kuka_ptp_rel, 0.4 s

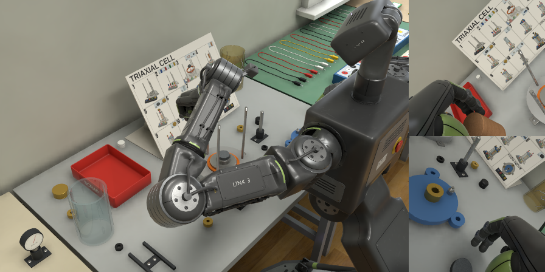R joints 97 123 -113 138 86 -48 -18, 244 -364 52, -2 0 -100, 86 51 -2, 50, tips 15 14 124, 24 80 125, 6 79 125, -10 40 66, -21 40 60. L joints 113 75 -72 138 94 -91 55, 333 239 288, 0 0 -100, -99 17 0, 31, tips 15 -23 124, 23 -68 125, 6 -70 125, -10 -43 56, -22 -42 51. Torso joints 364. Base. Camera -288 909 965, 53 -59 -62, -74 -67 1

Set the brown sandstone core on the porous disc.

R: PTP_REL {A1 0.03, A2 0.03, A3 0.27, A4 0.08, A5 0.16, A6 -0.23, A7 0.06}
R: GRIP(50.5)
L: PTP_REL {A1 6.65, A2 -21.81, A3 -6.46, A4 -6.51, A5 -2.69, A6 -4.44, A7 20.73}
L: GRIP(16.7)
SET_torso({t1 -1.1})
